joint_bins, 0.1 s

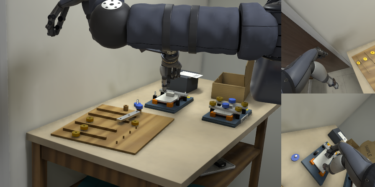R joints 34 67 -49 92 31 -88 105, 485 -555 87, 1 -7 -100, 16 -98 7, 27, tips 15 26 125, 23 68 126, 6 68 125, -10 40 66, -21 39 60. L joints 86 13 -67 86 49 -97 62, 611 -4 357, 0 0 -100, -100 0 0, 96, tips 15 12 123, 21 -106 124, 4 -106 125, -13 -107 122, -28 -104 102. Torso joints 752. Base. Camera 72 1142 578, 28 -92 -29, -95 -30 6

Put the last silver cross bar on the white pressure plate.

127 128 127 135 126 133 122 71 128 128 128 128 128 128 128 128 128 128 128 128 128 128 128 128 128 128 128 128 128 128 255 128 128 128 128 128 128 128 128 128 128 128 128 128 128 128 128 128 128 128
